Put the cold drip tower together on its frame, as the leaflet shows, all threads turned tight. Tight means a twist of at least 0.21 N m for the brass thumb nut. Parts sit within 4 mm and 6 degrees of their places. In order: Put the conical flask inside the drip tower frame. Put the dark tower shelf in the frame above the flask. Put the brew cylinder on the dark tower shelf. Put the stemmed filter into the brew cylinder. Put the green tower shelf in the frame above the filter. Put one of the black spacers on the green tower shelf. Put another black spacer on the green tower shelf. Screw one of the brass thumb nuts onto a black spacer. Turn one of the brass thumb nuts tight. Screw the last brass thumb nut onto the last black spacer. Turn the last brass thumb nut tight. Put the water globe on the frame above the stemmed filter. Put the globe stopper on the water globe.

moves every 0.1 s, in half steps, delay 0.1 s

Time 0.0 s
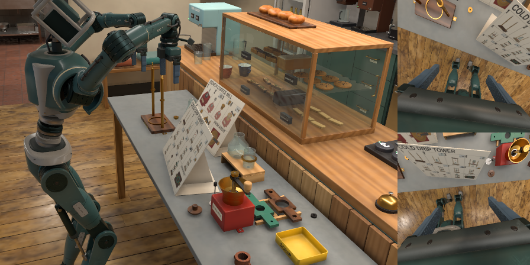C524 R476623655500600500549500413110e442577589 L436637738499600500548500412110e378595785

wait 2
R502500495500502500500
R505498487500504500500
R507496477501506497500
R507496470501510497500e483502479
R509498460501512497500e479502475
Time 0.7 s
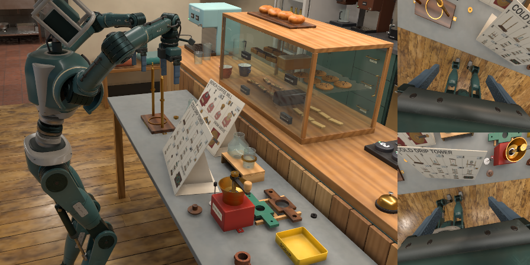C524 R477623651501600501545500411110e440578586 L436637738499600499548500412110e378595785

R510496453503514496500e478506468
R511498446503516496500e477514462
R510502439504518498500e474518459
R509506436504520498500e472522456
R506508435506520499500e471526454
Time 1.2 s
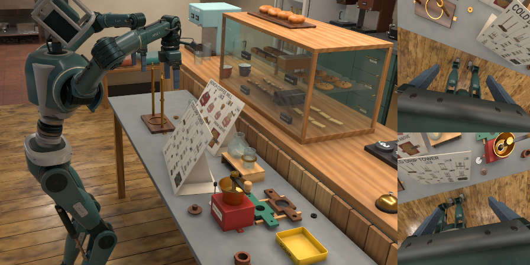C524 R480623637504600504531502405110e434582576 L436637738499600499548500412110e378595785

R503514434507520501500e472532451
R501520433508520503500e475538452
R499526438508518503500e475544454
R497534444509516505500e479552457
R494540452510514506500e483556461
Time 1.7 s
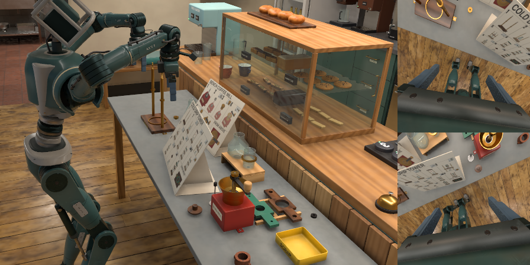C524 R480628620503599511514511402110e427593563 L435637738499600499548500412110e378595785

R492546461511512508500
R492550475511508508500
R493552486509506509500e504566476
R493552499509502509500e512566483
R492554511509498509500e517566489
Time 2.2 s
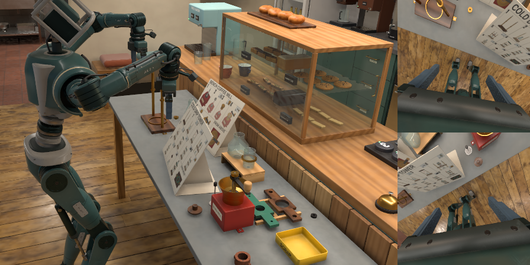C524 R479641615497598521506521403110e426610556 L435637738500600499548500412110e378595785

R493550521506494508500e525566497
R493546532505490506500e530560503
R493542541503488505500e538554510
R491536546502486504500e541542516
R493530550499484503500
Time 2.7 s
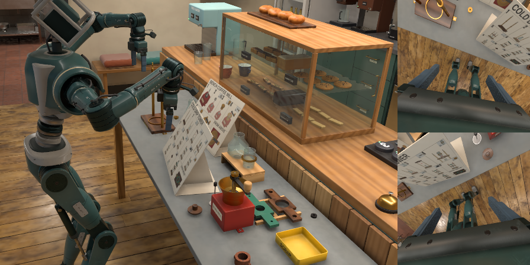C524 R477653623490596525514526404110e434624557 L436637738499600500548500412110e378595785

R493524550498482501500
R493518550495482498500e543520528 Le498500501
R492512548494482496500e544510530
R493508550492482493500e543502533 Le500500500
R493508546490482494500e541496534 Le498500501
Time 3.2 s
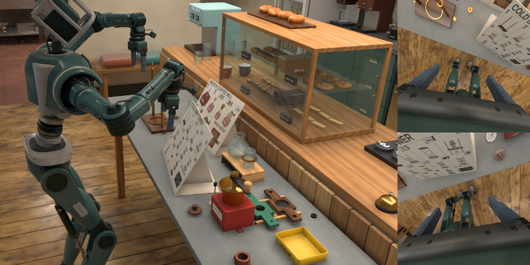C524 R475657636488598518529521407110e446629565 L435637738500600500548500412110e378595785

R494502538490484494500e533492531
R495500531489484492500e532486529 Le499496498
R495500527488486490500e527486529
R498498523490490489500e521482525
R497496521491490491500e519484522
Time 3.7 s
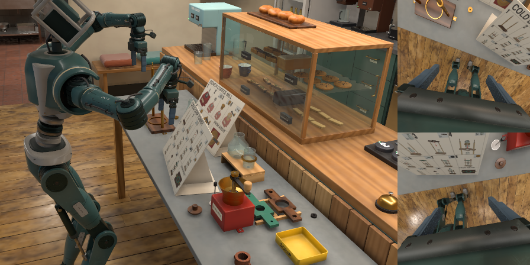C524 R474658644494600507542509410110e454626572 L435637738499600499548500412110e378594785

R499496516492492493500e515484517
R499496512493494495500e512486516
R500496509493494495500e509482514
R498498505496496495500
R500498504496498497500
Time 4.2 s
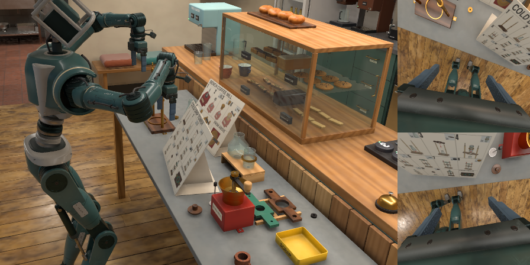C524 R473657647499600501548501412110e457622576 L435637738499600499548500412110e378594785

hold
hold
hold
hold
B500502498
B499505493
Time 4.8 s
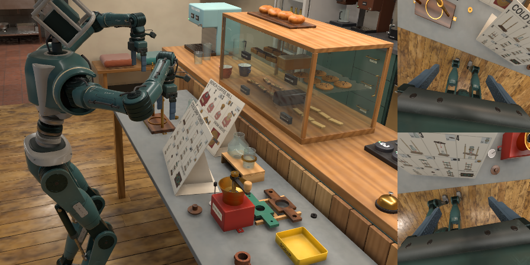C524 R473657647500600500548500412110e457622577 L436637738499600500548500412110e378594785

B499509487
B498512482
B498516476
B498520471
B498524466
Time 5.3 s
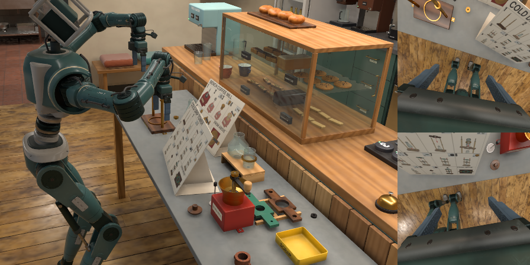C524 R467657645500600500541500409110e446622576 L436637738499600500541500409110e382594789

B497527462
B497530458
B497532454
B496534450
B496536447
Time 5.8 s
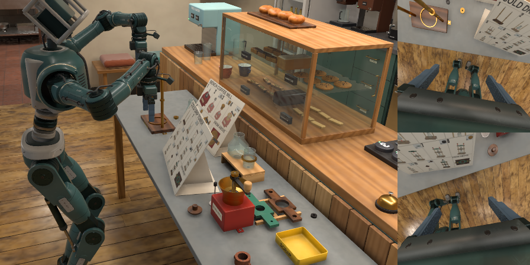C524 R454657641500600500527500404110e422622577 L438637738499600500527500404110e392594797

B496538445
B497539444
B497540443
R500500500 B497540442
B496541441
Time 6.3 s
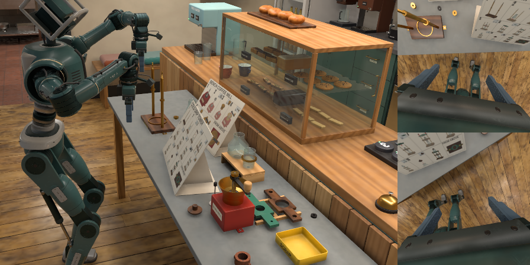C524 R435657640500600500507500400110e391622583 L439637738499600500507500400110e407594805

B496541441
B496540443
B497538445
B497537447
B497536448
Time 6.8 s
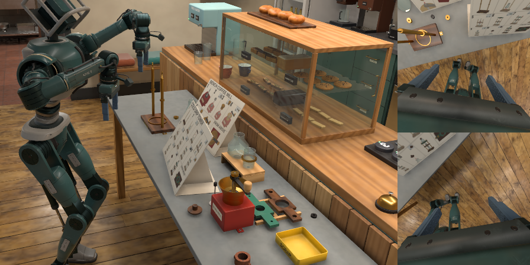C524 R417657642500600500486500401110e362622596 L441637738499600500486500401110e423594810

B496533451
B497530456
B497528460
B497525464
B497522468
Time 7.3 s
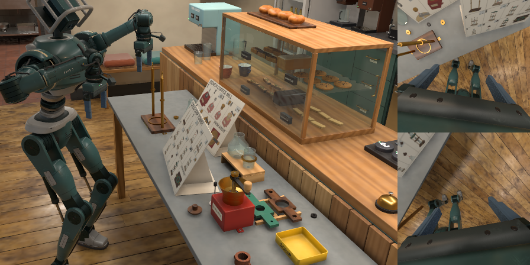C524 R404657647500600500471500404110e342622609 L442637737499600500471500404110e436594811

B498518474
B498515479
B499511484
B499507490
hold
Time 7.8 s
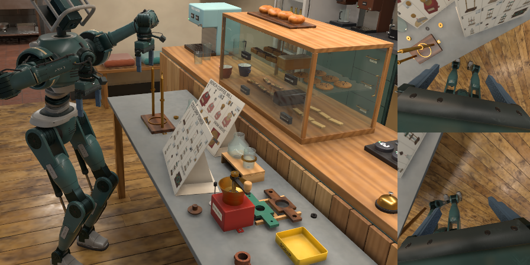C524 R398656650500600500464500407110e334622617 L443637737499600500464500407110e441594811

hold
hold
L515516526500496500462
L531532554500492500500
L541542576500490500500
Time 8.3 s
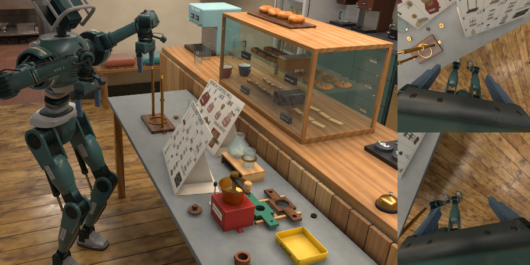C524 R398657649500600500464500407110e334622617 L446640742499600500466500406095e442597816

L545546583500490500500
L546548586500490500500e487536578
L546550586500488500500e481534576
L546548586500488500500
L546548586502490499500
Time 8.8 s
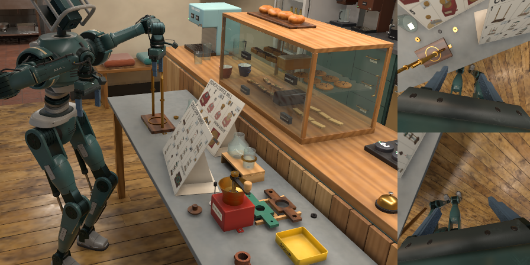C524 R398656650500600500464500407110e334622617 L458653764499600499476499403072e438607836

L546550589502490499500
L545548587502488499500
L545548587500488500500
L546548586500490500500
L546548586502490499500e472522538
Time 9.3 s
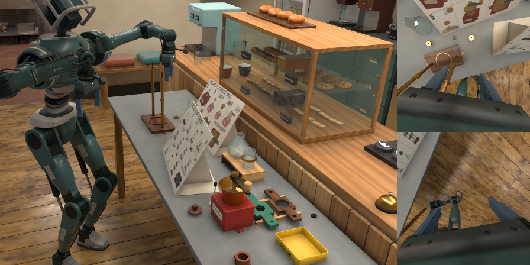C524 R398657650500600500464500407110e334622617 L470665786499600499485499401072e431617851

L546548586502488499500
L545548587502488499500
L543552588502490499500
L539552585500490500500
L539552585500488500500
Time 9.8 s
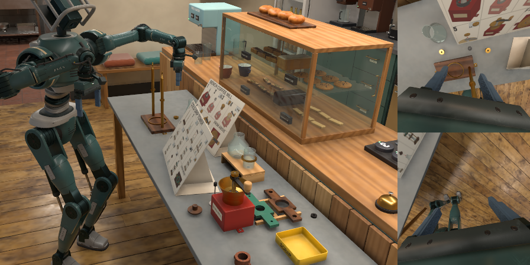C524 R398657650500600500464500407110e334621617 L482678809499600500495500400072e425623858

L540554587502488499500
L539554585502490499500
L538556584501490497500
L538558584501488497500
L537562580500488500500e509510491
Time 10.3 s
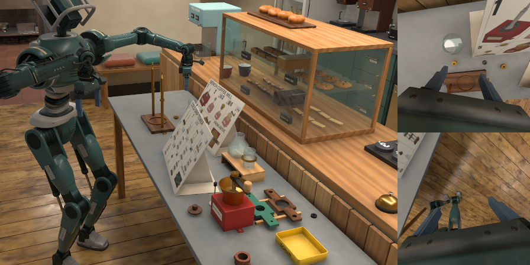C524 R398657650500600500464500407110e334621617 L492693831500600500506500400072e424627860

L534566570500490500500e516510483
L525562548501492497500
L513554523
L504530505
hold
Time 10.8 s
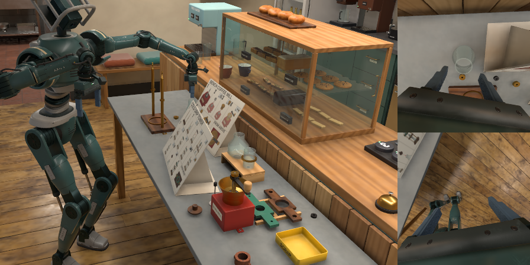C524 R398657650500600500464500407110e334621617 L497707841500600500511500401072e427630856

hold
L500500500
L500502500
L500510500
L503518501501498502500
L503526501
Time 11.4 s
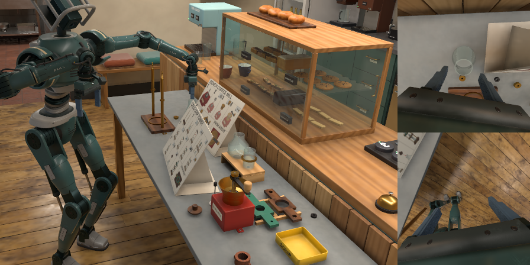C524 R398657650500600500464500407110e334621617 L497709841500600500511500401072e428631856

L503534501
L501534502
L500532500
L500526500
L500520500
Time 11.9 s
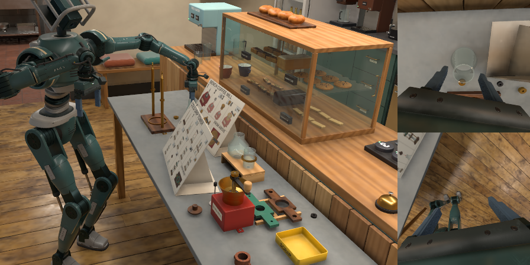C524 R398657650500600500464500407110e334621617 L498717841499600500512500401072e430634854

hold
hold
hold
L500500500500500500492
hold
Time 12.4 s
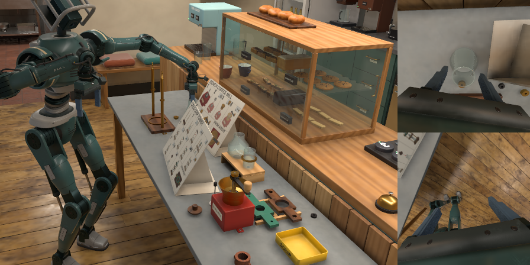C524 R398657650500600500464500407110e334621617 L498719841500600500512500401069e430634853

L500500500500500500492
L500500500500500500492
L500500500500500500492
L500500500500500500492
L500500500500500500492
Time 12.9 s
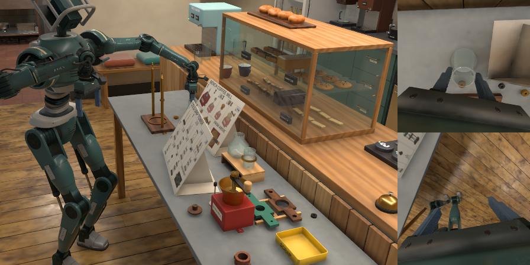C524 R398657650500600500464500407110e334621617 L498719842500600500512500401048e430634853

L500500500500500500492
hold
L500500500500500500492
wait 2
L500482500
L497460499
L488430493500498500500
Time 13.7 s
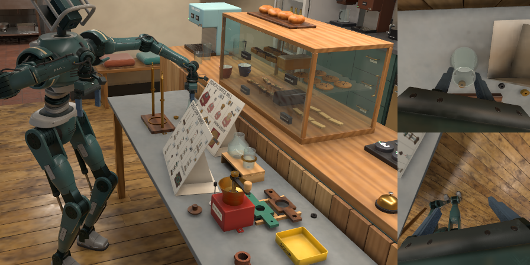C524 R398657650500600500464500407110e334621617 L498716842500600500512500401048e429633854

L476410487500494500500
L471400476497492499500
L466400467498492501500
L472402456500492500500
L479406448500492500500e493476504
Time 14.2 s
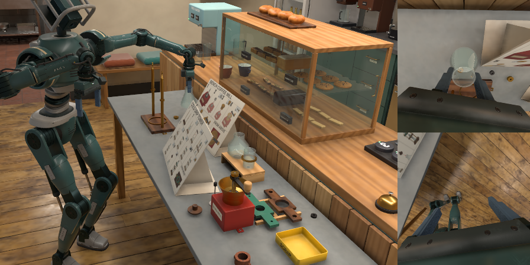C524 R398656650500600500464500407110e334621617 L491693836500600500517500402048e421627862

L492410437498492501500
L503412432498490501500
L518416427500490500500
L528422429500492500500
L536430432500492500500
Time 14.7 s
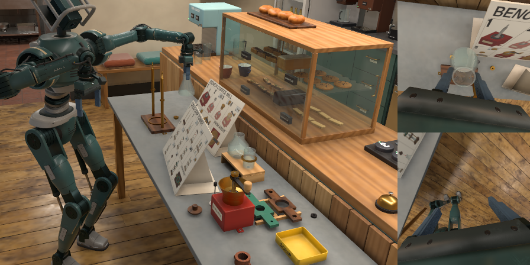C524 R398656650500600500464500407110e334622617 L491670820500600500525500403048e427620855

L534440441500492500500
L522462463
hold
hold
L501500502
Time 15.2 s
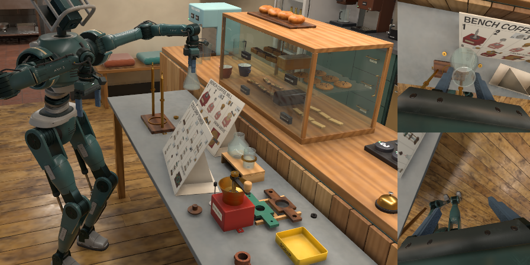C524 R398657650500600500464500407110e334622617 L497660810499600500529500404048e433616848

hold
hold
B501499501
B502497503
B504493505
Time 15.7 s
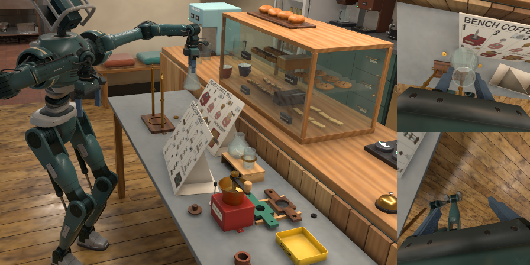C524 R398656649500600500464500407110e334622616 L497660810499600500529500404048e433616848

B506490508
B508487510
B509485513
B511483515
B513480517
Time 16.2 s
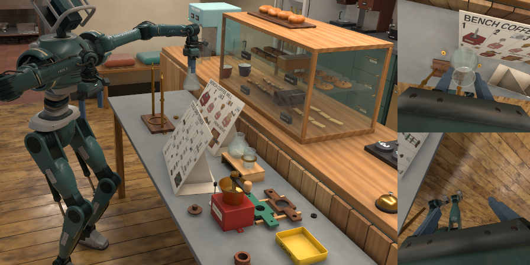C524 R403657644500600500467500406110e341622608 L496660808499600500533500405048e431616843

B515477519
B516475521
B517473522
B518471524
B520469526
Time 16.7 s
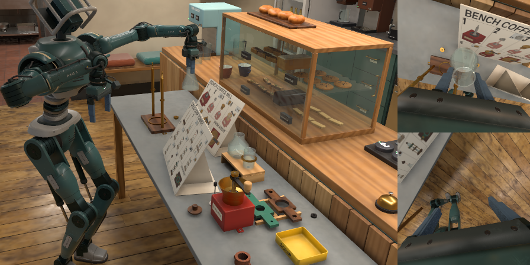C524 R414656635500600500474500403110e356622593 L495660805499600500539500408048e427616835

B521467528
B522466529
B523464530
B524463532
B525462533
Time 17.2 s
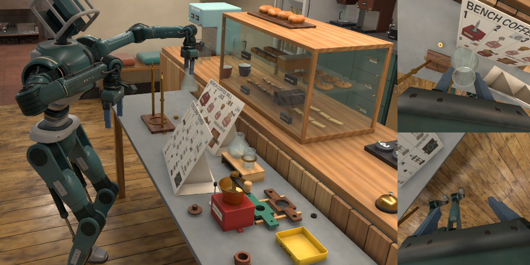C524 R430656622500600500485500401110e377622575 L493660800499600500549500413048e422616822

B526461533
B526460533
B526460534
B527459535
B527459535
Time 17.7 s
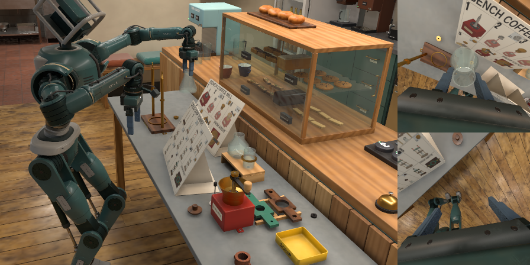C524 R452657610500600500497500400110e405622556 L492660794499600500559500419048e419616808

B527459535
B526459534
B526460534
B526461534
B525461533
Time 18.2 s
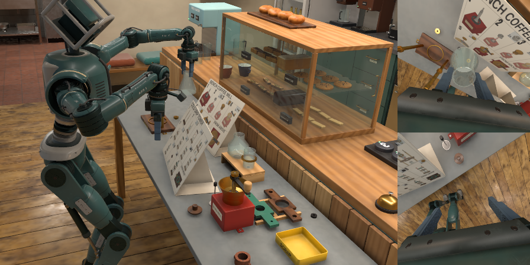C524 R475657601500600500509500400110e435622542 L492660788499600500569500427048e417616793

B524462532
B524463531
B523464530
B522466528
B521468527
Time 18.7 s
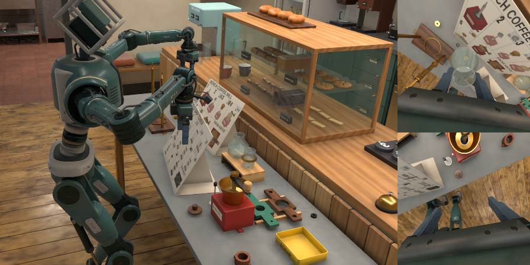C524 R496657595499600500521500402110e463622531 L492660783499600500577500436048e418616779

B520470526
B518472524
B516474522
B515475521
B514478519
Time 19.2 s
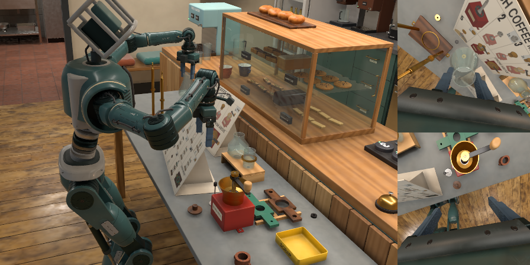C524 R513657592500600500529500404110e485622526 L493660779499600500582500443048e419616769

B513480516
B511483514
B509486512
B507489510
B505491507
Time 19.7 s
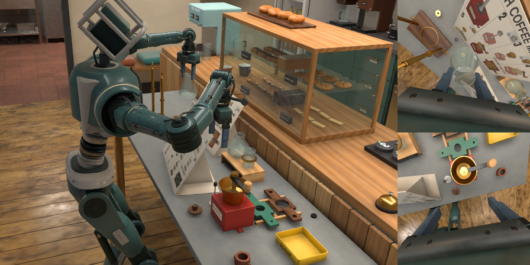C524 R524657591500600500534500406110e498622523 L493660776499600500585500447048e420616763

B503494505
hold
hold
R504504503500500500494 L496502506
R524524508 L484510532
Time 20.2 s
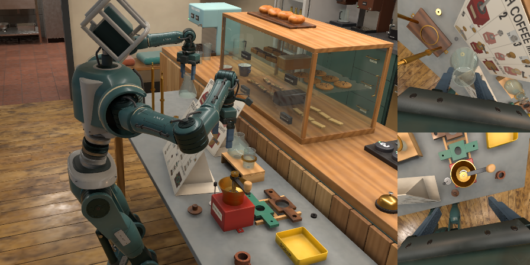C524 R526657591500600500535500406110e500622523 L493660776499600500585500448048e420616762

R549550514 L469522564
R566566521 L456532588
R573572522 L450536598
R576576523 L444536596
R575578521 L437534591
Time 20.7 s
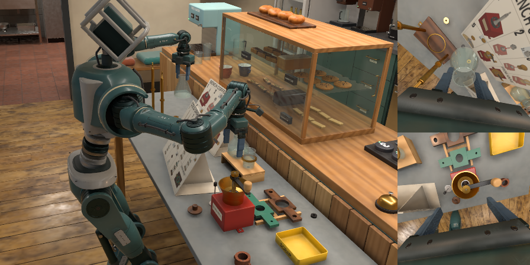C524 R541671595499600500535500406104e508626530 L484667795500600499586500448048e416620763

R573578522499498498500 L428536582
R571578523e533518546 L419540571
R571580523 L410546548
R570582521 L406554530
R567584523 L416568510
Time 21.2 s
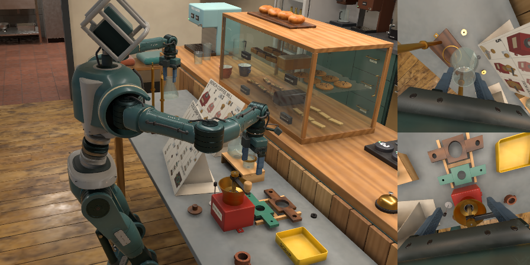C524 R560691601499600500536500407104e516632543 L464679813500600500586500448048e404625764

R567584523 L432586497
R565586524 L456600492
R562588523 L476604496
R559590520 L489592501e510510502
R552590519 L496570502e519506502
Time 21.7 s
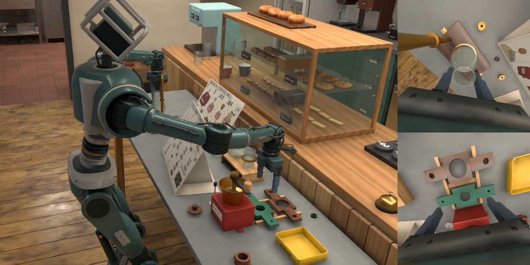C524 R577713607499600500536500407104e522643562 L450703813500600500586500448048e397631763

R533580513 L500536500
R516560506
R507532501 L500498500
R502512499
R501502502499498498500
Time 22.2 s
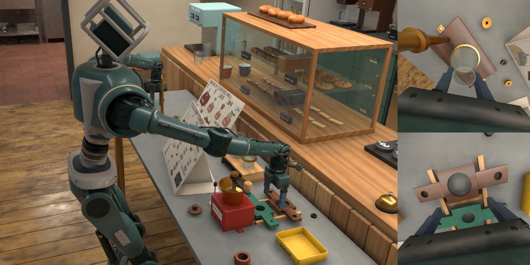C524 R583729609499600500536500407104e522651573 L450710813500600500586500449048e399631764

hold
hold
L502502499
L504508498
L505514497
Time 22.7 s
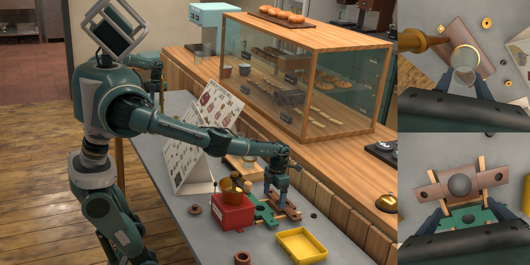C524 R583729609500600499537500407104e522651573 L451710813500600500586500449048e399631764

L504516498
L502512499
L500508500
hold
hold
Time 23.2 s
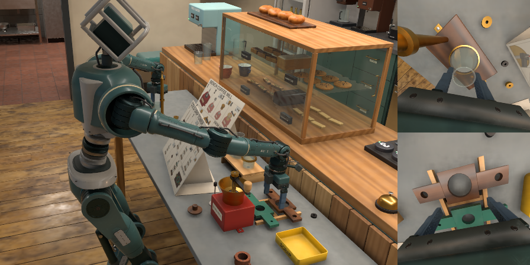C524 R583729609500600500537500407104e522651573 L451714813500600500586500449048e401632764

hold
L500502500500502500517
hold
hold
hold
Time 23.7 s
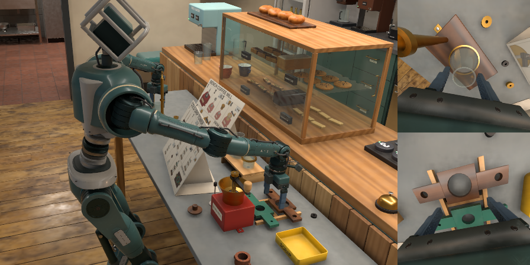C524 R583729609500600500537500407104e522651573 L451714813500600500585500448065e401632764

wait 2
R503508501
R505518502
R505528502502502499500
R507530501
R504526500500500500500
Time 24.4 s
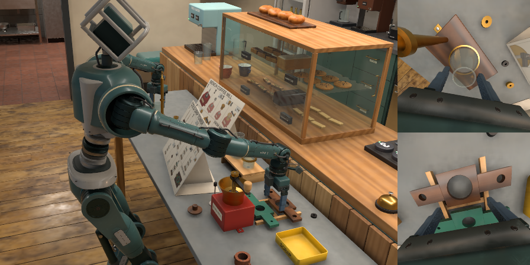C524 R584733610500600500536500407104e521654577 L451714813500600500585500448065e401632764

R501520502
R500510500
hold
hold
R500500500500500500468
